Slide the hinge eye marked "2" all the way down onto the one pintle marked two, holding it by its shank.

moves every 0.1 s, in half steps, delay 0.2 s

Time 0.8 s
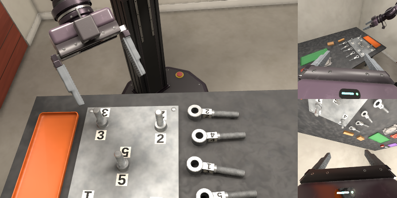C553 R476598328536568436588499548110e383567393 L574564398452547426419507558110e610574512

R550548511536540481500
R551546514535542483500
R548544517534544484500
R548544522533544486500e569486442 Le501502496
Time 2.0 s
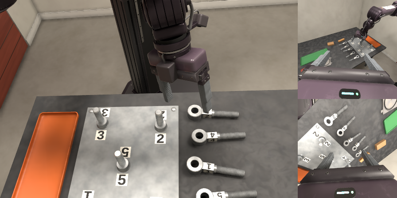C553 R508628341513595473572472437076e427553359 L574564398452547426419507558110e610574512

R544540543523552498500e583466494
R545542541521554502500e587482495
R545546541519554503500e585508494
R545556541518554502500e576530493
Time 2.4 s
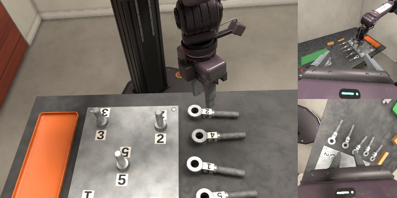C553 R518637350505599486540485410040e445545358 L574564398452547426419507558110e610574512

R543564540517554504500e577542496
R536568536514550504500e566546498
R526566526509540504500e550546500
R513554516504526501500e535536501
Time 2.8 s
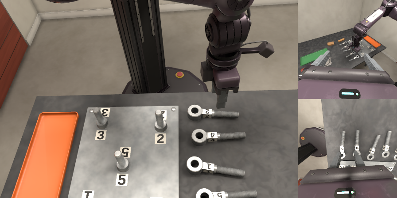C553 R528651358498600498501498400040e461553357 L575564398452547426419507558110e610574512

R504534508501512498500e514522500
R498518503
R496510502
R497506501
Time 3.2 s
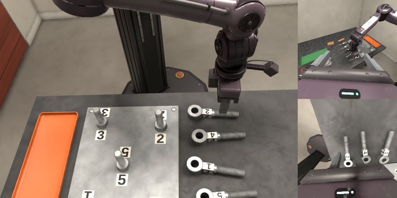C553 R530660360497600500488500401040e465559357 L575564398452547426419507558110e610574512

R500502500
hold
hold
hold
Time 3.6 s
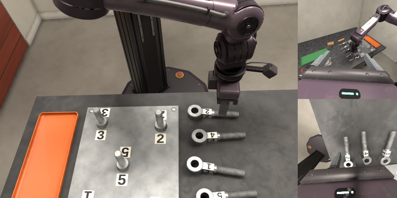C553 R530661360497600500489500401040e465559357 L574564398452547426419507558110e610574512

hold
hold
R496498502
R494498501
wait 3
R499508502
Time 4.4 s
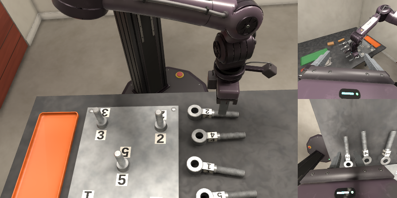C553 R530660361497600500489500401040e465559357 L575564398452547426419507558110e610574512

R499520502
R498532503
R496540502502500501500
R496538502
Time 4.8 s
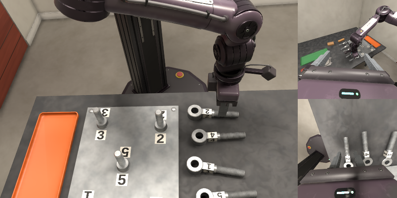C553 R530665361497600500489500401040e466562357 L575564398452547426419507558110e610574512

R497530501
R497522501
R497518501
R497510501
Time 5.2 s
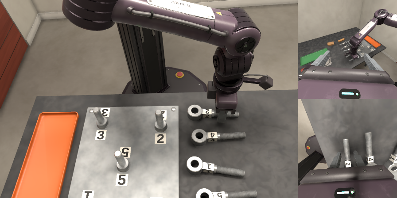C553 R530672361497600501489500401040e467566357 L575564398452547426419507558110e610574512

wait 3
R497498501500500500460
hold
R499498502
hold
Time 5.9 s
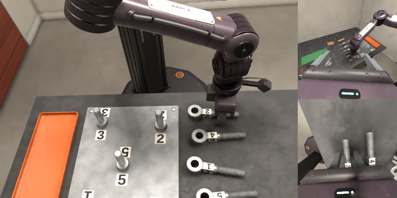C553 R530673361497600501489500401040e467567357 L575564398452547426419507558110e610574512

hold
hold
hold
hold
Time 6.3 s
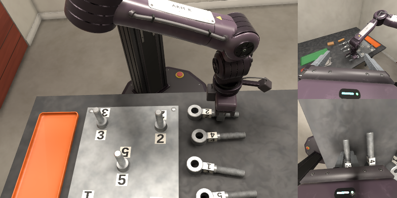C553 R530673361497600501489500401018e468567357 L575564398452547426419507558110e610574512

R497492501
R497480501
R497458501500496500500
R497440501500488500500e493460500
R494426501500480500500 Le500496500
R489420502500472500500
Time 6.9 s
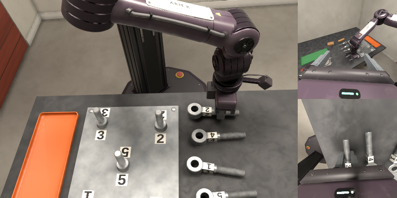C553 R530668361497600501491501400018e465562357 L575564398452547426419507558110e610574512

R482424502501468498500
R468434501500468500500
R457446500500468500500
R445462504500466500500
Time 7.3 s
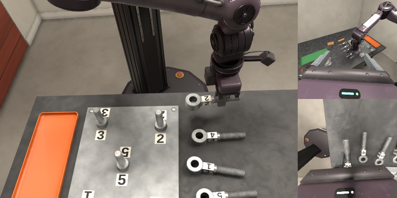C553 R527652361499600500513501401018e458552357 L575564398452546426419507558110e610573513

R433478504500468500500
R427492505500470500500
R430502504501474498500
R440508504500482500500
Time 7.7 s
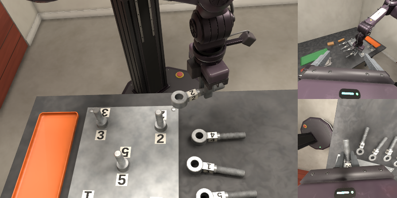C553 R514645361499600500537500407018e444549357 L575564398451546426419507558110e610573513

R457512503499490502500
R476512504
R489510502
R494506501
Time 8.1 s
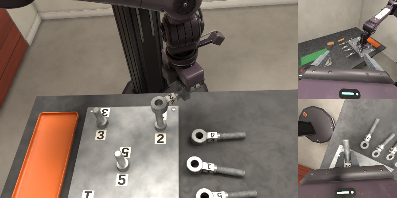C553 R503648362500600500548500412018e435552357 L574564398452547426419507558110e610573512

R497502501
hold
hold
hold
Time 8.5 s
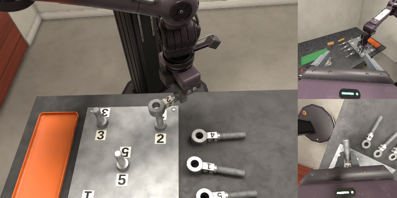C553 R502650362500600500548500412018e434552357 L574564398452547426419507558110e610573512

R499498502
hold
R501500503
R502506504e511496498
R502510504e514500497
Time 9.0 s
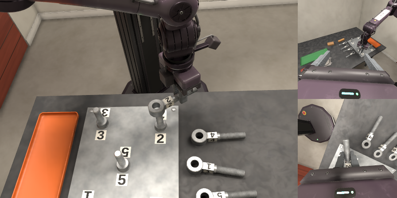C553 R503650362500600500548500412018e435552357 L574564398452547426419507558110e610573512

R501514503e509502497
R498520503
R499526502
R499530502
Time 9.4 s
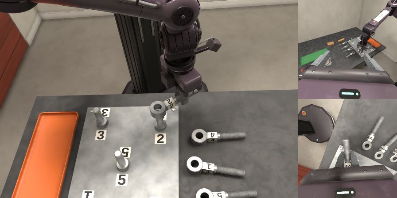C553 R503654362500600500548500412018e436553357 L574564398452547426419507558110e610574512

R499534502
R499534502
R499532502e503530495
R498526503
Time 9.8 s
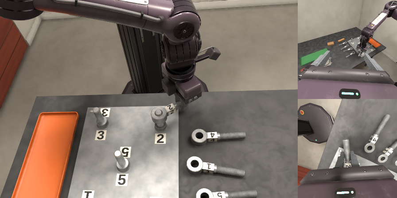C553 R503661362500600500548500412018e439557356 L574564398452547426419507558110e610574512

R499518502
R499508502
R498502503
hold
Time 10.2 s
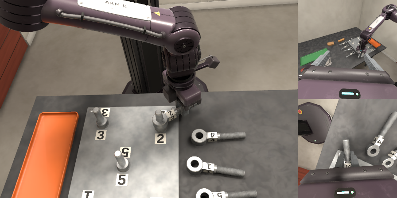C553 R503667362500600500548500412018e440561355 L574564398452547426419507558110e610574512

hold
R499500502
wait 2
R499502502501500498527
hold
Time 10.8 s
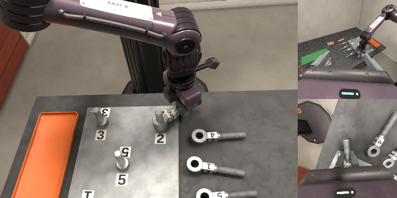C553 R503667362499600500548500412018e440561355 L574564398452547426419507558110e610574512

hold
hold
hold
hold
R499492502
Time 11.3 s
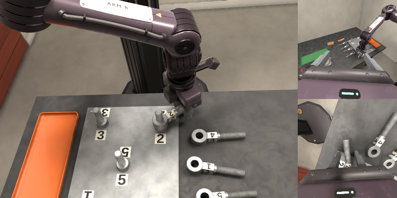C553 R503668362499600500548500412045e440561355 L574564398452547426419507558110e610574512

R499480502
R498462503
R497444505
R491430511
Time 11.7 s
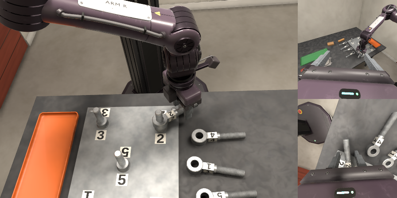C553 R503665362500600500548500412045e438560356 L574564398452547426419507558110e610574512

R480422523
R474426533
R471440536e469472511
R475456531e476466511
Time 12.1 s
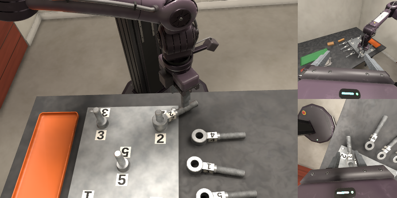C553 R500647367500600500548500412045e431554358 L574564398451546426419507558110e610574512

R479470525e485472509
R487482516
hold
R499498502
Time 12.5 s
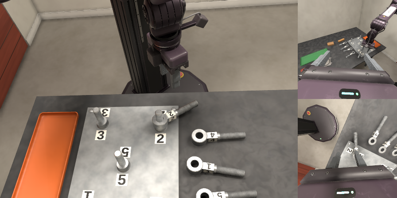C553 R496640372500600500548500412045e427549360 L574564398452547426419507558110e610573512

hold
hold
hold
hold
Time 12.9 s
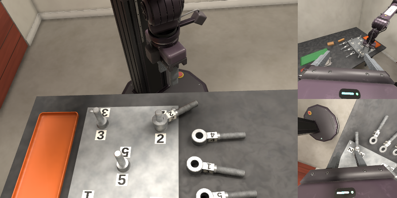C553 R495640372500600500548500412045e427549360 L574564398452547426419507558110e610573512

hold
hold
hold
hold
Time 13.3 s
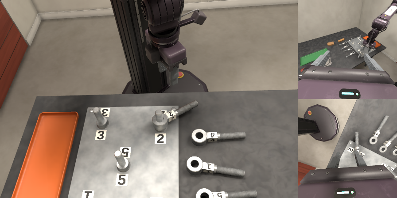C553 R495640372500600500548500412045e427549360 L574564398452547426419507558110e610573512

done
